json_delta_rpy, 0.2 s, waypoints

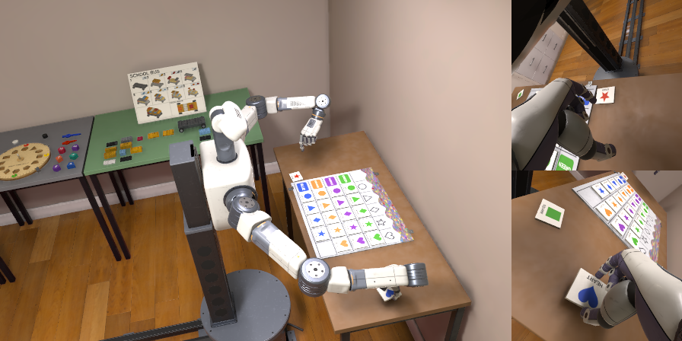R 531 -455 48, 0 -1 -100, -16 99 -1, 34, tips 15 13 125, 15 81 125, 6 44 71, -10 40 64, -22 39 57. L 452 382 124, 0 0 -100, 81 59 0, 50, tips 15 -2 125, 15 -91 125, 6 -43 74, -10 -40 66, -21 -39 59. Base. Camera 47 -1416 1474, 6 78 -63, 98 -16 -11

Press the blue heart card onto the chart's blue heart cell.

{"right": {"position": {"x": -37.4, "y": 67.5, "z": 4.2}, "rotation": {"roll": 0.5, "pitch": 0.2, "yaw": 18.7}, "grip": 0.32, "thumb": {"thumb_x": 0.1, "thumb_y": 2.6, "thumb_z": -0.1}, "index": {"index_x": 0.1, "index_y": -2.5, "index_z": 0.0}, "middle": {"middle_x": 0.0, "middle_y": 0.0, "middle_z": 0.8}, "ring": {"ring_x": -0.1, "ring_y": 0.1, "ring_z": 0.7}, "little": {"little_x": 0.2, "little_y": 0.0, "little_z": 0.4}}, "left": {"position": {"x": 0.1, "y": 0.1, "z": 0.5}, "thumb": {"thumb_x": 0.0, "thumb_y": -0.8, "thumb_z": -0.8}, "index": {"index_x": 0.0, "index_y": 0.3, "index_z": 0.0}, "middle": {"middle_x": 0.0, "middle_y": 0.0, "middle_z": -0.3}, "ring": {"ring_x": 0.0, "ring_y": 0.1, "ring_z": 0.0}, "little": {"little_x": 0.2, "little_y": 0.0, "little_z": 0.0}}, "base": {"forward": -0.5, "left": 0.0, "turn_left": 0.0}}
